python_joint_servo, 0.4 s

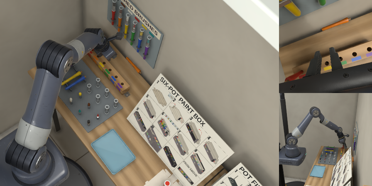R joints -25 47 77 -23 36 47, 621 201 121, 43 -5 -90, -11 -99 0, 22. Torso joints 510. Base. Camera 8 -443 1509, 37 27 -89, 74 -66 11
arm.servo_j([-0.428, 0.825, 1.336, -0.395, 0.623, 0.816])
arm.gripper.move(0.022)
torso.move(0.510)
base.move(0.000, 0.000, 0.000)

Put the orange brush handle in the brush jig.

arm.servo_j([-0.288, 0.877, 1.162, -0.119, 0.839, 0.385])
